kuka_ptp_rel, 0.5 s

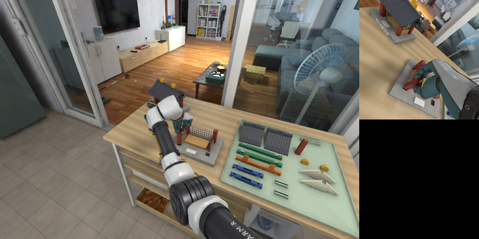R joints 52 -11 56 -35 -81 47, 672 -195 112, 0 0 -100, 74 -67 0, 16, tips 15 31 124, 24 61 125, 6 62 125, -10 43 56, -22 42 51. Torso joints 354. Base. Camera 94 -26 630, 77 -22 -60, -27 -96 1

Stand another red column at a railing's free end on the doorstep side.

PTP_REL {A1 0.07, A2 -0.47, A3 -1.99, A4 -2.28, A5 0.19, A6 2.39}
GRIP(1.1)
